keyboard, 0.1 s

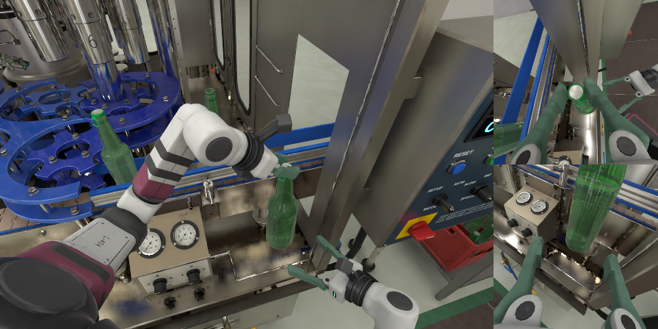R 151 609 317, -64 29 71, 74 0 67, 100. L 83 379 399, 66 64 39, 50 0 -86, 27. Head 29 43. Camera 1591, 0 68 73, 100 0 0

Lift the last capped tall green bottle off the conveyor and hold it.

L> d4 f11 s6 e2 x27
